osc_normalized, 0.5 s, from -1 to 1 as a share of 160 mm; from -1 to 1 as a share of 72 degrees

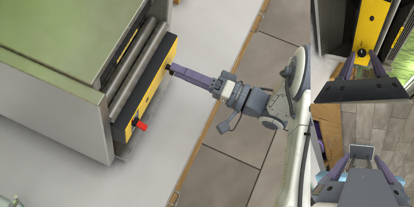R 542 15 1154, 0 0 -100, 0 -100 0, 80. L 640 531 1029, 0 100 0, -34 0 94, 44. Camera 112 362 1948, 42 17 -89, 43 -90 3

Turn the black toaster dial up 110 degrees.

[0.000, 0.000, 0.000, 0.000, 0.000, 0.000, -1.00, 0.001, 0.017, 0.003, 0.000, 0.000, 0.000, 0.90]
